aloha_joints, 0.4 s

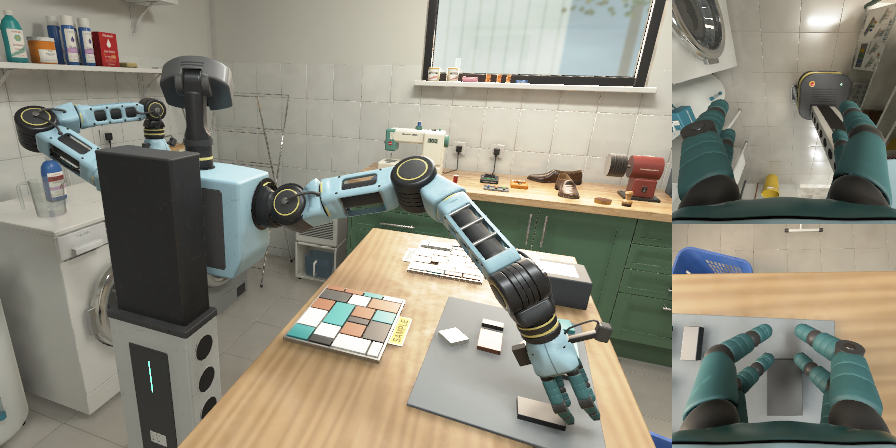R joints 149 67 62 73 93 53 -156, -101 -826 44, 0 -53 -85, -100 0 0, 23, tips 19 -20 131, 19 19 131, -19 19 131, -19 -20 131. L joints 34 121 -9 128 -53 95 -63, 300 349 200, -1 1 -100, 0 -100 -1, 112, tips 19 66 131, 19 -66 131, -19 -66 131, -19 66 131. Torso joints 638. Base. Camera -748 -644 522, 89 32 -32, 35 -94 3
[0.597, 2.110, -0.164, 2.226, -0.920, 1.663, -1.092, 1.00, 0.019, 0.066, 0.131, 0.019, -0.066, 0.131, -0.019, -0.066, 0.131, -0.019, 0.066, 0.131, 2.608, 1.169, 1.081, 1.276, 1.617, 0.916, -2.723, 0.20, 0.019, -0.020, 0.131, 0.019, 0.019, 0.131, -0.019, 0.019, 0.131, -0.019, -0.020, 0.131, 0.638, 0.000, 0.000, 0.000]

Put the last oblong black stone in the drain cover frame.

[0.599, 2.109, -0.166, 2.225, -0.920, 1.663, -1.092, 1.00, 0.019, 0.066, 0.131, 0.019, -0.066, 0.131, -0.019, -0.066, 0.131, -0.019, 0.066, 0.131, 2.552, 1.251, 0.967, 1.070, 1.404, 1.199, -2.441, 0.49, 0.019, -0.035, 0.131, 0.019, 0.035, 0.131, -0.019, 0.035, 0.131, -0.019, -0.035, 0.131, 0.638, 0.000, 0.000, 0.000]
